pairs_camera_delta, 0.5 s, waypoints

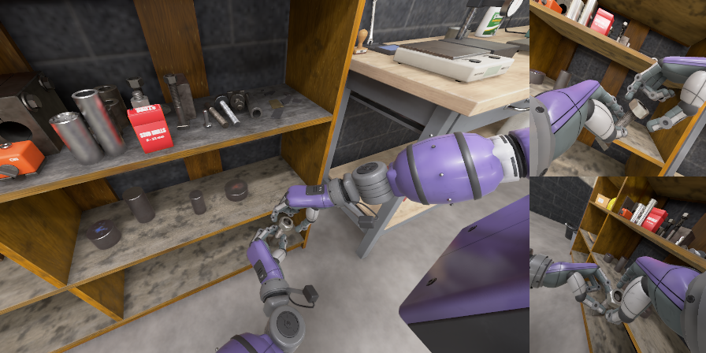R 57 117 546, -34 70 62, -92 -40 -5, 32, tips 15 14 124, 15 79 126, 6 44 74, -10 40 66. L 30 151 576, 37 -34 87, 81 58 -12, 13, tips 15 -26 125, 24 -54 126, 6 -54 126, -11 -44 55. Head -36 42. Camera 1083, 0 -74 -67

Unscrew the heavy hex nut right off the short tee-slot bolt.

R: position x=-2 y=-1 z=-2 rotation rx=+0.2 ry=-0.5 rz=-0.2 grip=-8 thumb thumb_x=+0 thumb_y=+5 thumb_z=+0 index index_x=+0 index_y=-5 index_z=+0 middle middle_x=+0 middle_y=+0 middle_z=+0 ring ring_x=+0 ring_y=+0 ring_z=-1 | L: position x=+0 y=+0 z=-1 grip=-13 thumb thumb_x=+5 thumb_y=-29 thumb_z=-10 index index_x=-3 index_y=+15 index_z=-6 middle middle_x=+0 middle_y=+10 middle_z=-6 ring ring_x=+0 ring_y=+0 ring_z=+0
